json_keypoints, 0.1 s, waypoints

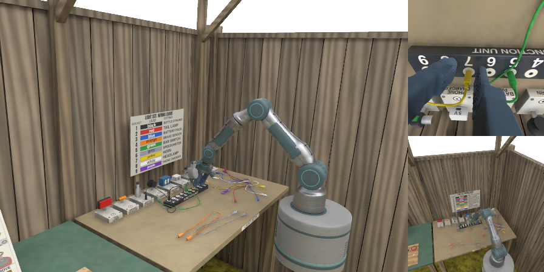R 685 1 900, 38 -6 -92, 34 94 8, 30. Base. Camera -196 1503 1619, 48 -85 -23, -87 -50 5
{"arm": {"points": [639.8, 7.3, 1010.8, 676.8, -23.0, 897.9, 693.8, 24.1, 902.0]}, "base": [0.0, 0.0, 0.000]}

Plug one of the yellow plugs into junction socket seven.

{"arm": {"points": [656.9, 9.0, 1015.5, 681.3, -19.1, 899.6, 694.8, 18.8, 900.3]}, "base": [-0.3, -0.8, 0.000]}
